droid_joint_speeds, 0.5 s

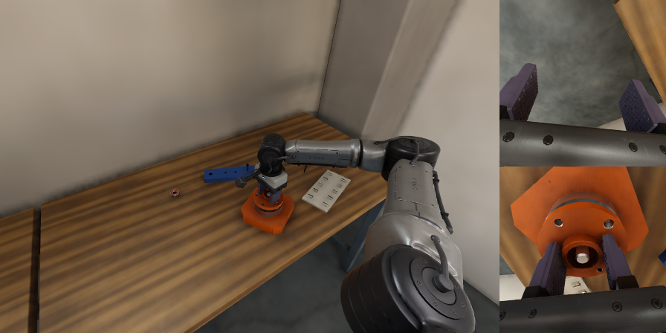R joints 107 112 -116 112 -100 84 -51, 259 -609 956, 0 0 -100, 80 -60 0, 43. L joints 101 27 -86 97 101 -98 71, 517 83 1158, 0 0 -100, 0 -100 0, 94. Torso joints 358. Base. Head -75 40. Camera 182 -82 1517, 20 -74 -65, -97 -26 0

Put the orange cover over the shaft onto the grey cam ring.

[-0.02, -0.01, -0.05, -0.01, -0.02, -0.07, 0.01, 0.64, 0.00, 0.00, 0.00, 0.00, 0.00, 0.00, 0.00, 0.00, 0.000, 0.000, 0.000, 0.000, 0.00, 0.00]
